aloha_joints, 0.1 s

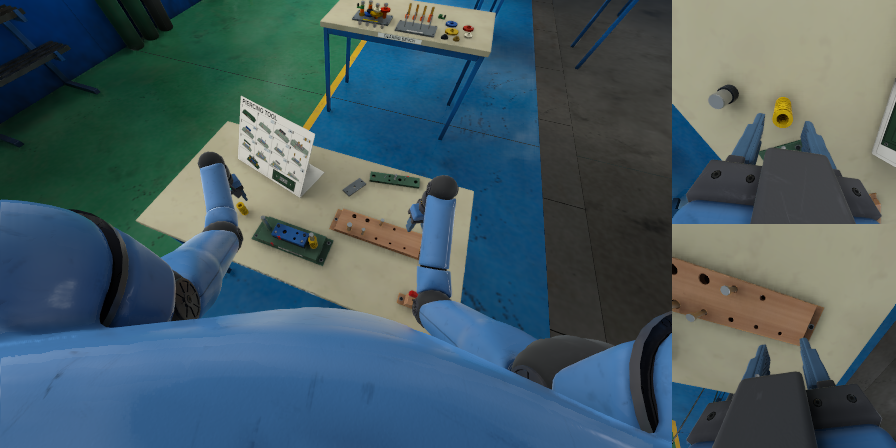R joints 0 14 99 0 -113 -16, 510 -216 155, 0 0 -100, 28 -96 0, 44. L joints 32 34 57 0 -90 15, 548 504 91, 0 0 -100, 73 -68 0, 54. Torso joints 828. Base. Camera 94 11 875, 46 8 -88, 16 -99 0
[0.552, 0.586, 0.988, 0.000, -1.572, 0.267, 0.57, 0.002, 0.243, 1.726, 0.002, -1.970, -0.285, 0.47, 0.828, 0.000, 0.000, 0.000]

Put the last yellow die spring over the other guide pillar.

[0.552, 0.590, 0.964, 0.000, -1.552, 0.266, 0.57, 0.001, 0.244, 1.726, 0.002, -1.970, -0.284, 0.47, 0.828, 0.000, 0.000, 0.000]
